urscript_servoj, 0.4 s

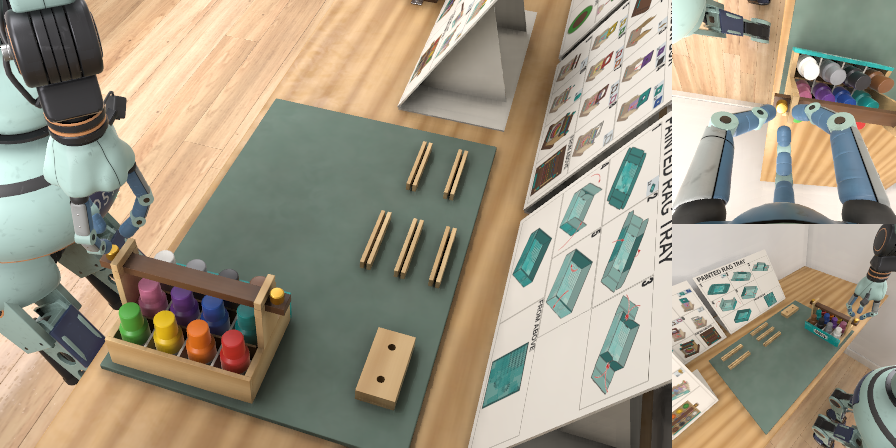R joints 43 0 142 10 31 -28, 196 -195 176, 1 -2 -100, 92 -39 2, 22, tips 0 -19 146, 16 10 146, -16 9 146. Torso joints 270. Base. Camera 601 -722 821, -17 68 -72, 97 26 2
servoj([0.7483, 0.0014, 2.4857, 0.1813, 0.5334, -0.4947])
rq_move(216)
set_thumb([0.000, -0.019, 0.146])
set_index([0.016, 0.010, 0.146])
set_middle([-0.016, 0.009, 0.146])
set_torso([0.270])
set_base([0.000, 0.000, 0.0000])

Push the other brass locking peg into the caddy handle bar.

servoj([0.6128, -0.1066, 2.3747, 0.1230, 0.7466, -0.1951])
rq_move(145)
set_thumb([0.000, -0.039, 0.146])
set_index([0.033, 0.020, 0.146])
set_middle([-0.033, 0.019, 0.146])
